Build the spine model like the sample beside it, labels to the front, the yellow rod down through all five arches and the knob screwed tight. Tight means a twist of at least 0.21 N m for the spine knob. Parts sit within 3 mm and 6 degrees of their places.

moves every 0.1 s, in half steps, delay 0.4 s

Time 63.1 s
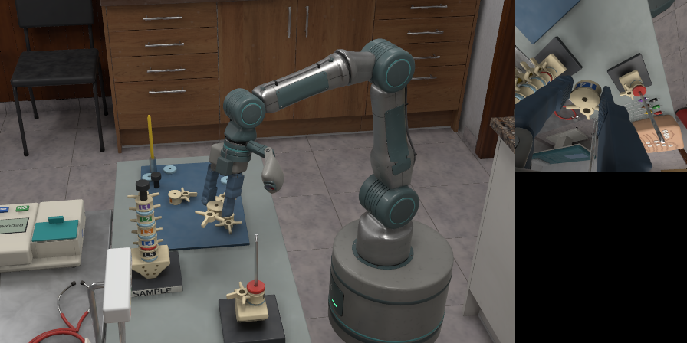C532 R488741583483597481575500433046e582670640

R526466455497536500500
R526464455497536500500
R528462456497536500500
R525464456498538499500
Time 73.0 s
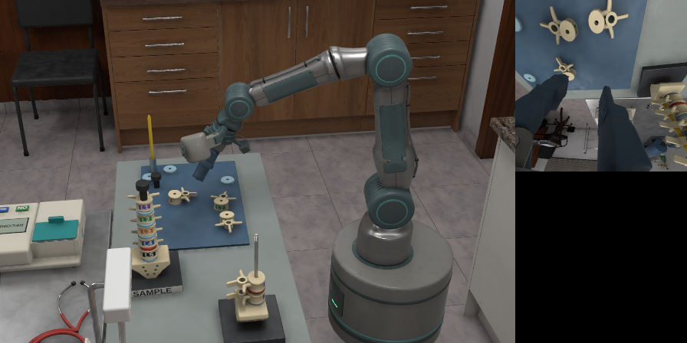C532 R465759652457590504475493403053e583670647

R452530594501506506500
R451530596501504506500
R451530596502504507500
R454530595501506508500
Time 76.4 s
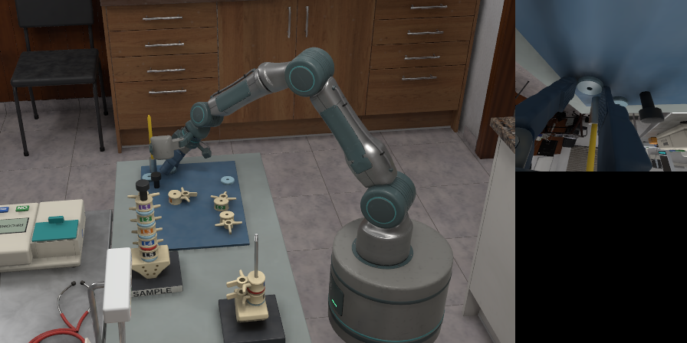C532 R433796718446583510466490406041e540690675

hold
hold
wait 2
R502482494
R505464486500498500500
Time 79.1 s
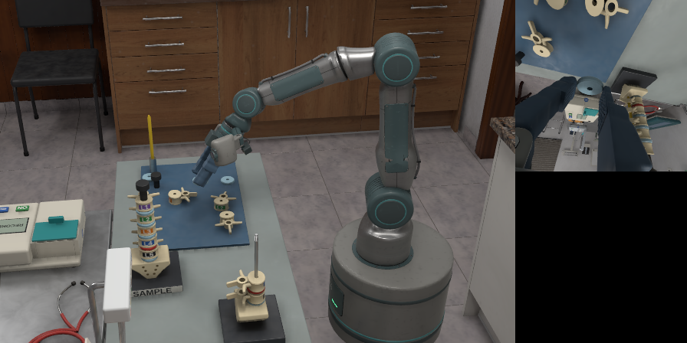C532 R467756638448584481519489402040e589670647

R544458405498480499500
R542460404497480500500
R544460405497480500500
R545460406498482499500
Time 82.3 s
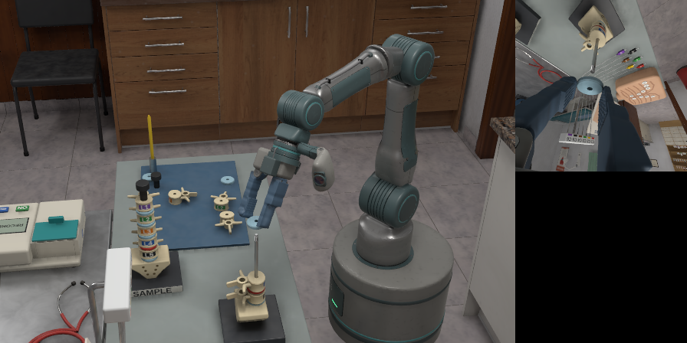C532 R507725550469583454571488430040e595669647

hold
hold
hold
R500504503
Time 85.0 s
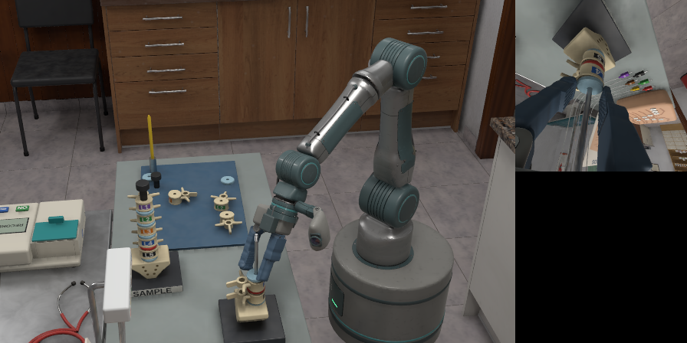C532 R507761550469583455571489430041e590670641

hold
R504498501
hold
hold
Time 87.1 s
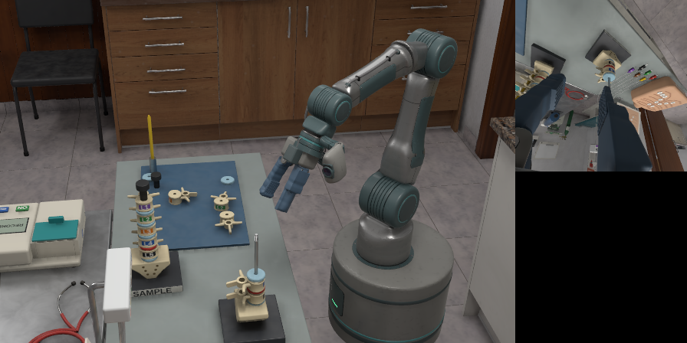C532 R517732576458584466549489413057e613672664

R464514551503538500500
R466514552503538500500
R467512550503538500500
R468512549503538500500
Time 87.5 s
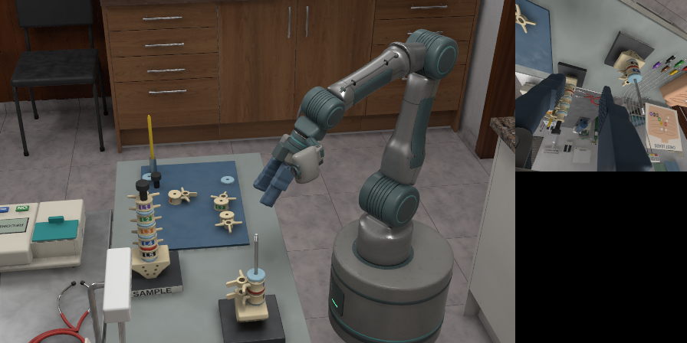C532 R509735587451585480522490403057e613672662

R467512550503538500500
R467512550501538498500
R467512550500538500500
R470514550503538500500
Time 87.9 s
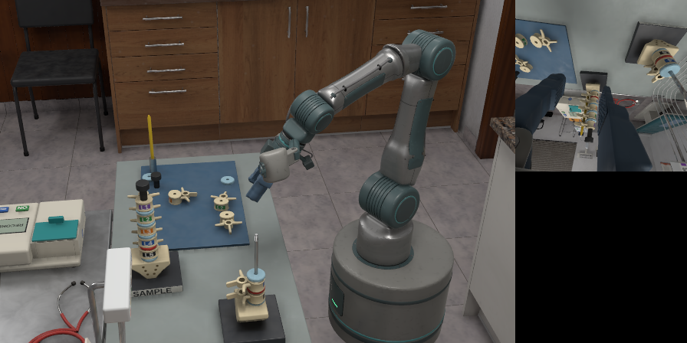C532 R501739598449586496493491401057e610671658

R470514550503538500500
R468512549501536498500
R470512550500536500500
R472512551501538498500
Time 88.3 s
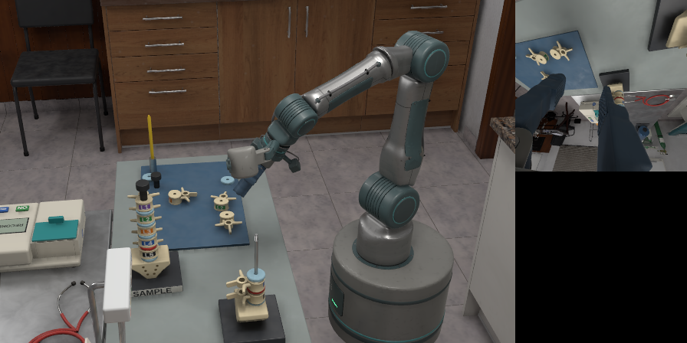C532 R494742609451587511465492407057e605670653

R470512550501538498500
R468514549501538498500
R471512548500538500500
R471512548500536500500
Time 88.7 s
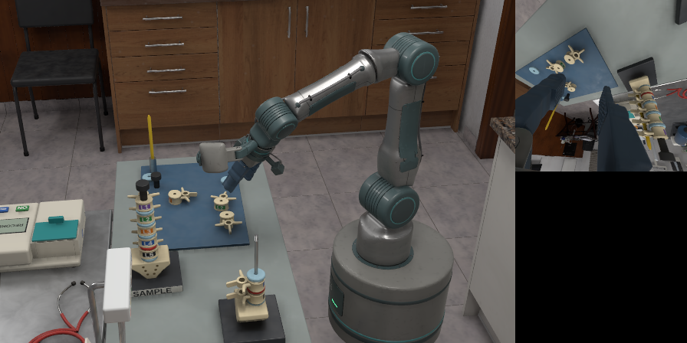C532 R487746620458587525440493420057e598669648

R471512548501536498500
R470514547501538498500
R470514547500538500500
R471512548500536500500
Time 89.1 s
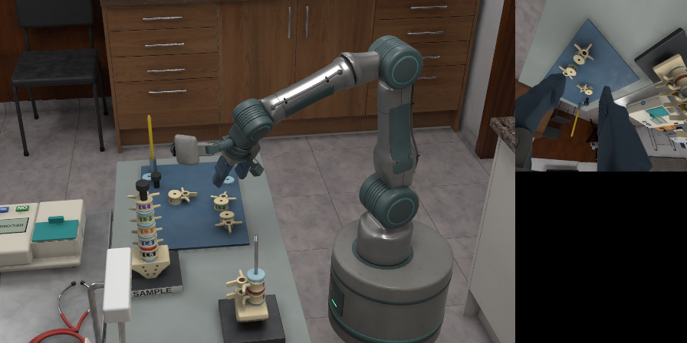C532 R480749631468588535419494441057e588670643

R473512550500536500500
R471512548500538500500
R471512546498538499500
R471512546500536497500
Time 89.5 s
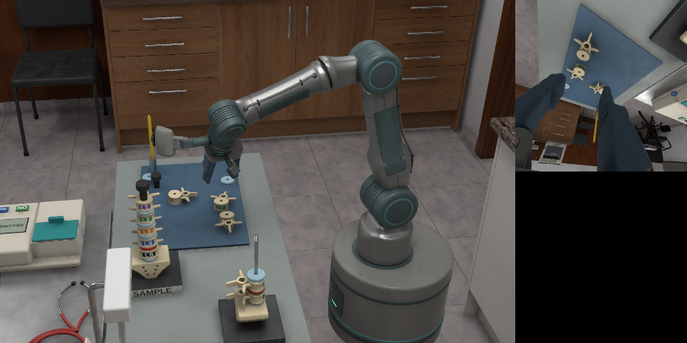C532 R473752641481588543406496467057e575671640

R472512547501536498500
R472514547500536500500
R471514546499538502500
R471512546500538500500
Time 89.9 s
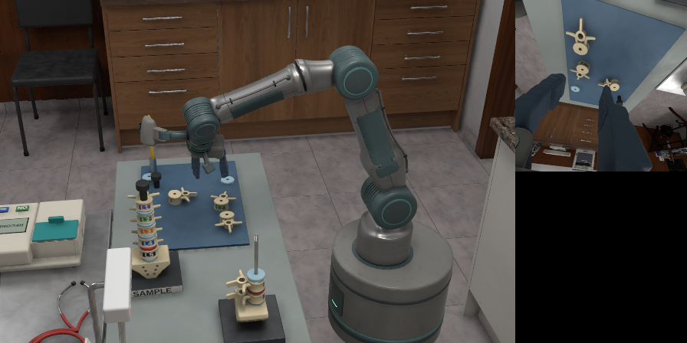C532 R466756651495589545400497495057e562675640

R471512546498536499500
R472514544498536499500
R472514544500536500500
R470514543499536502500
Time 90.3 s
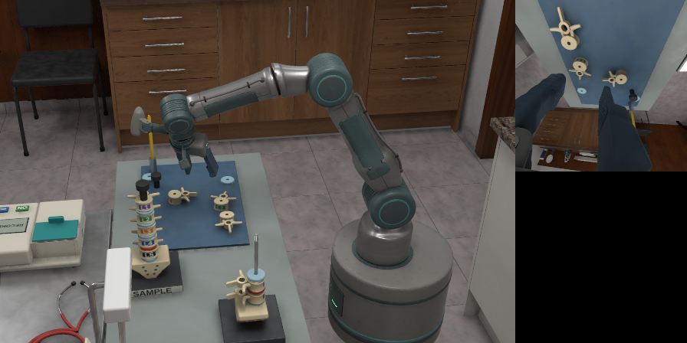C532 R459759661509589544403498524057e549681642

R470516543499538502500
R472520544500538500500
R472528541498536499500
R474536538499532502500
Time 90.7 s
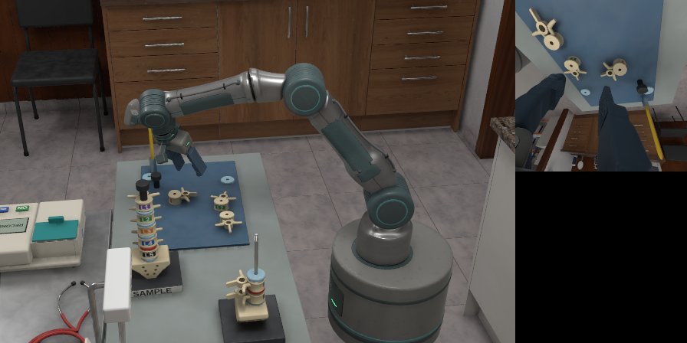C532 R452762671521590539413499550057e535689646

R479544532499526502500
R485550524500522500500
R488556516500514500500
R493556510502508501500
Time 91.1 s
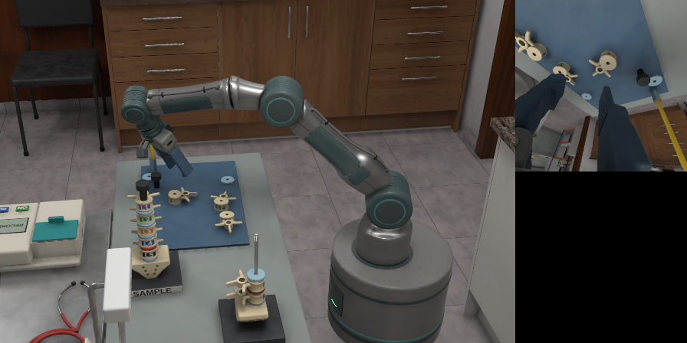C532 R445768681531590530431500572057e522701652

R499548504502504501500
R503538500
R501522498499500502500
hold
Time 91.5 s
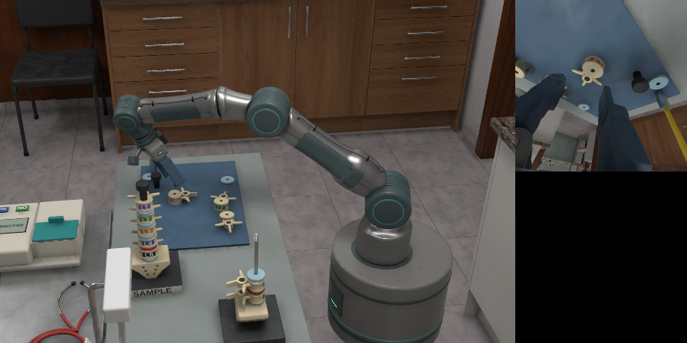C532 R442780686535590524442501582057e514711657

hold
R504496498
hold
R502500497
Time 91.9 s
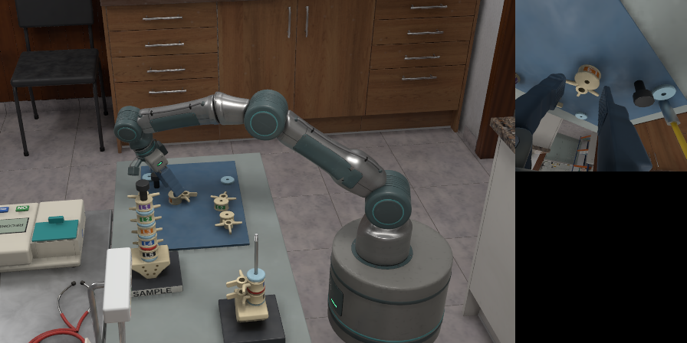C532 R442788686535591524444500583057e512713658

R501516496
R502532494
R502532494
R502522497
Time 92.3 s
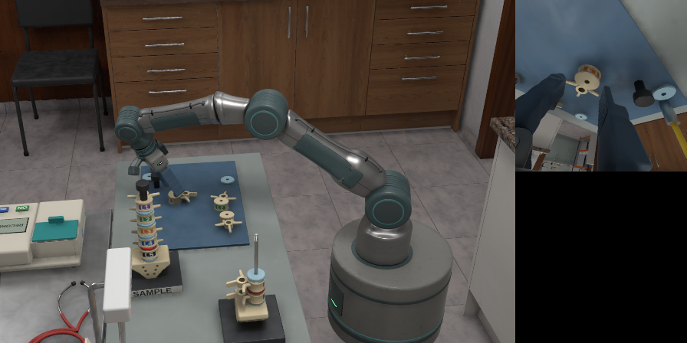C532 R442788686535591524443500582057e512713658

R501510498
R503502500
hold
R504496498500498500482
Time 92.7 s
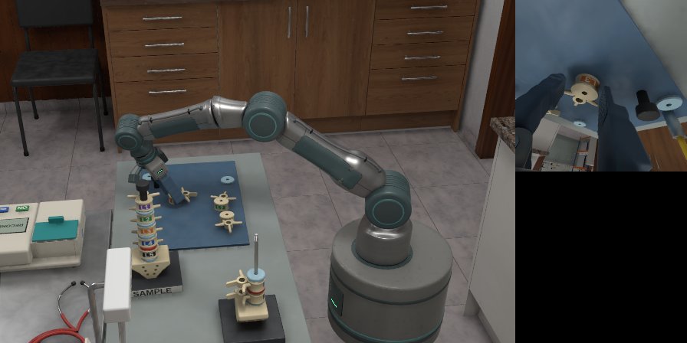C532 R442794685535591524443500582057e511714658

hold
R501498498
hold
hold
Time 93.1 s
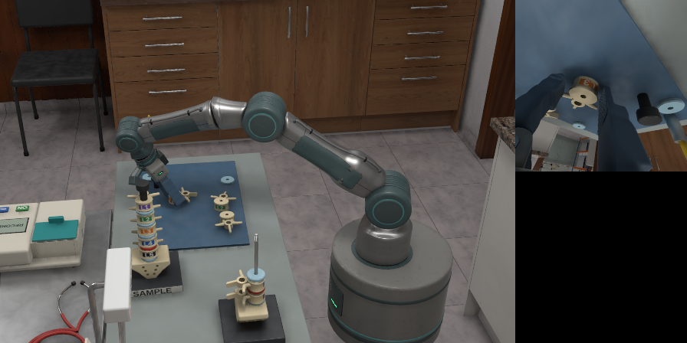C532 R442795685535591524443500582057e511714658

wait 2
R503498500502500501490
hold
R503498500500500500500
hold
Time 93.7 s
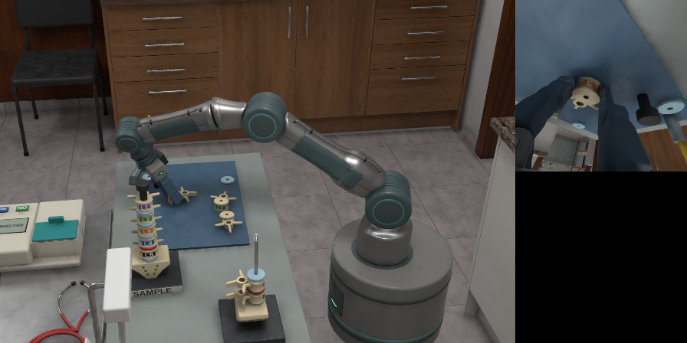C532 R442795685535591524443501582044e511714658

hold
hold
R505480496
R509458492500496500500
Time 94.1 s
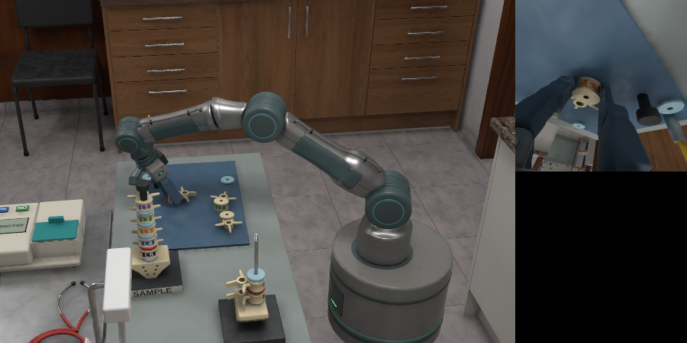C532 R442795685535590524443500582044e511714658

R518440479500484500500
R528434466500474500500
R535438456502468501500
R540446450500464500500
R541452448500462500500
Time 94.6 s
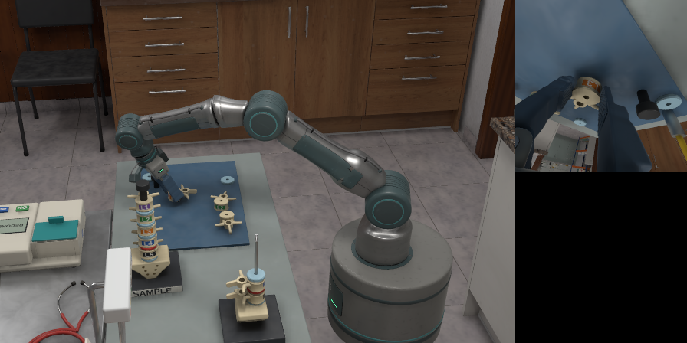C532 R442791685535591524442500581044e513712657

R540454450500462500500
R542456451498464499500
R541456448498464499500
R540456450500462500500
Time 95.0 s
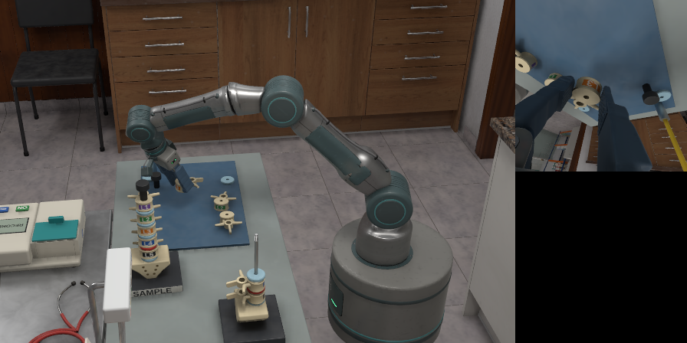C532 R449779676528591532424500565044e524698650

R540454450500462500500
R540456450498464499500
R540456450498462499500
R541456448501462498500
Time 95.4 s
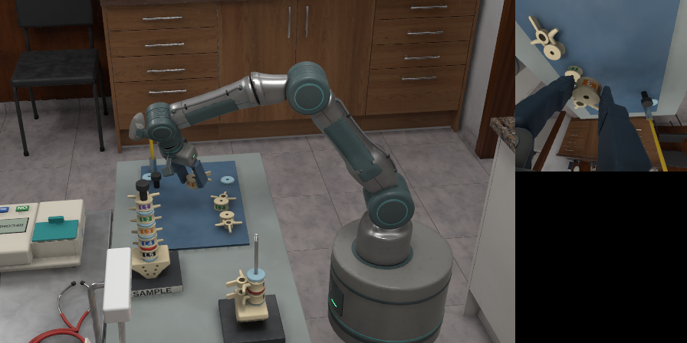C532 R457769665517591539409500541044e539686644

R541456448500464500500
R538458449498464499500
R537458448498462499500
R536460445500462500500
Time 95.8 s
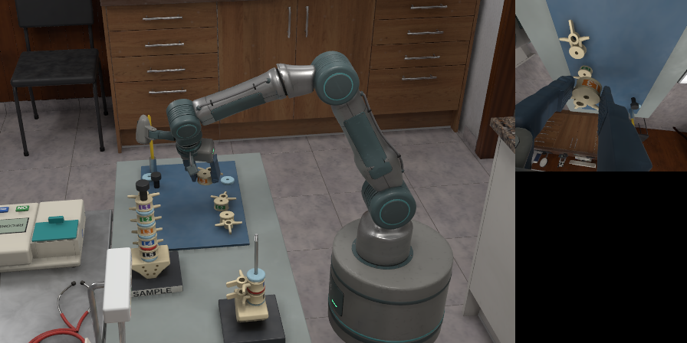C532 R466760654505591542401500512044e554678641

R536462445500462500500
R535462444498462499500
R533464442498464499500
R533466440498464499500
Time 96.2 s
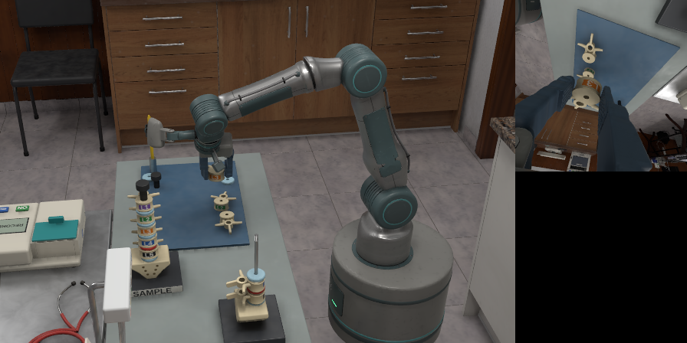C532 R474751643493590542401500483044e569673640

R531468438498462499500
R531468438498462499500
R530468437500462500500
R528470436500462500500
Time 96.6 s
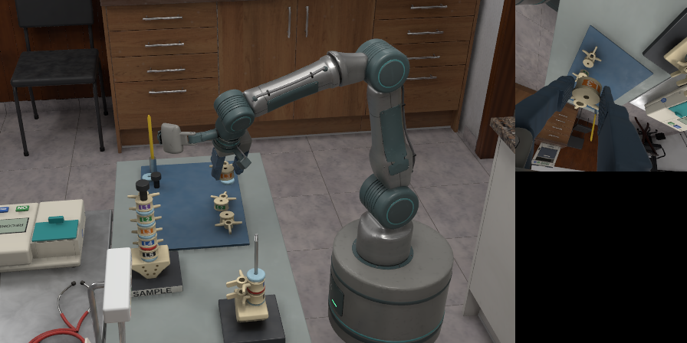C532 R481743630481590538411500455044e581671641

R528472433498462499500
R526474432498462499500
R524476431498462499500
R523476430498462499500
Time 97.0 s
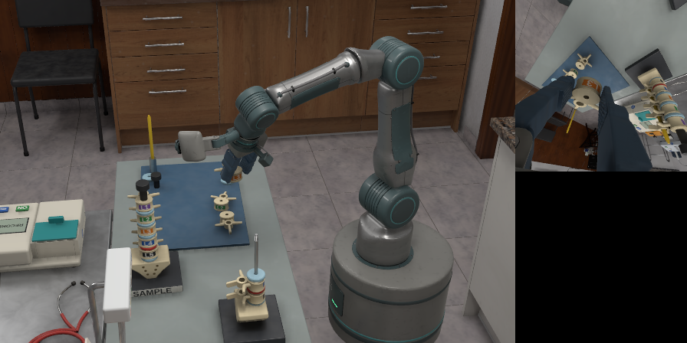C532 R487737616471590531427500431044e589670643

R524476428498462499500
R524478428497462500500
R524480428497462500500
R522478427500462500500
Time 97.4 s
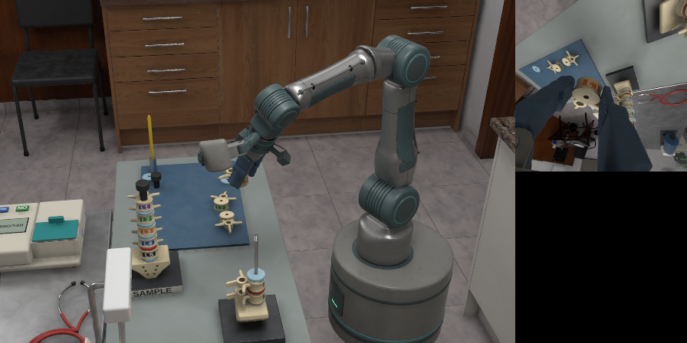C532 R493731601463591522450501413044e592669644

R522478427500462500500
R522480427498462499500
R524480428498462499500
R524480428498462499500
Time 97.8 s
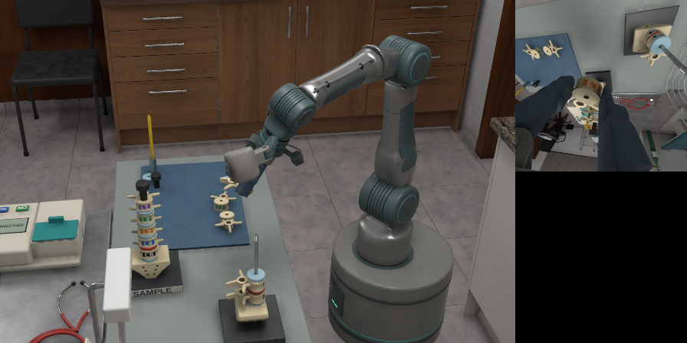C532 R498727584459591510478500403044e593669644

R524480428498462499500
R521484436499466502500
R518494443499472502500
R514506461498480499500
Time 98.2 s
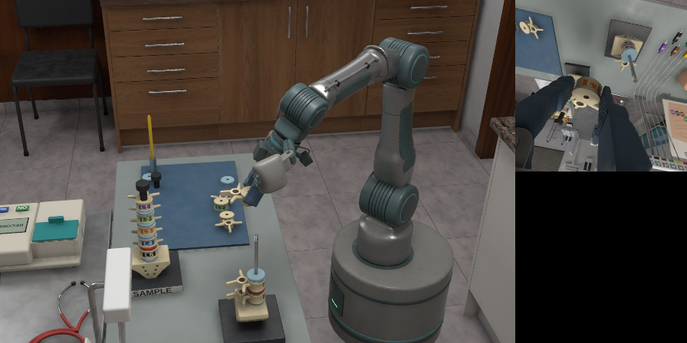C532 R502723568458591498507501400044e591670642

R508514479498486499500
R505510494
R504502501
hold
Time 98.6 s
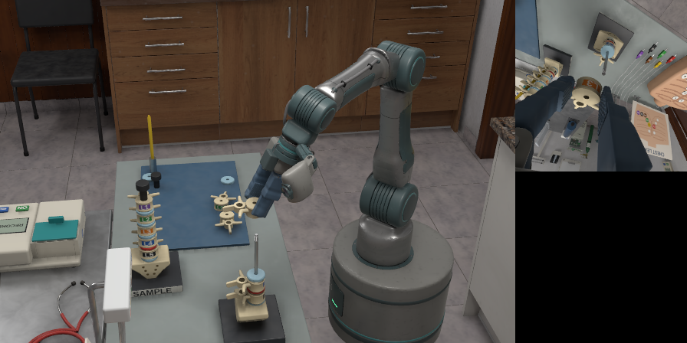C532 R506720553460591487532501405044e588670638

hold
R502516501
R503532502
R503532502
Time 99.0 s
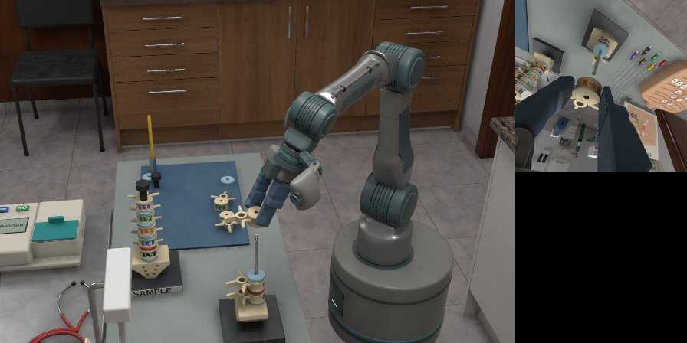C532 R507723550461591484538500407044e588670637

R503522502
R503510502
hold
hold
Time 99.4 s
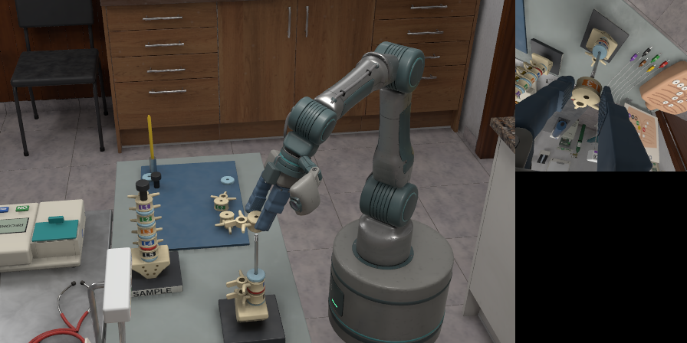C532 R507727549461591484537500407044e588670637

R500504503
R500512503
R500520503
R502526504
